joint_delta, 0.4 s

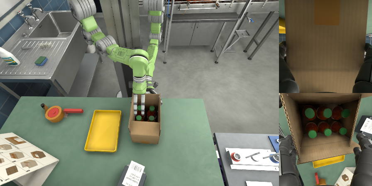R joints -34 2 78 33 36 -128 87, 535 58 238, 25 -5 -97, 95 -16 25, 126, tips 19 -79 144, 18 77 145, -18 78 145, -18 -80 144. L joints -19 -38 19 108 -17 -26 -58, 479 98 116, 91 -16 -37, 18 98 0, 126, tips 18 87 138, 18 -87 138, -18 -91 135, -18 93 134. Torso joints 830. Base. Camera 938 44 897, -58 2 -82, 10 99 -5

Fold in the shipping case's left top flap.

R523556421494455570440500t500502501i500500500m500500500r500503501 L499503501498501495503500t500475510i500529510m500516509r500490506 B500500500
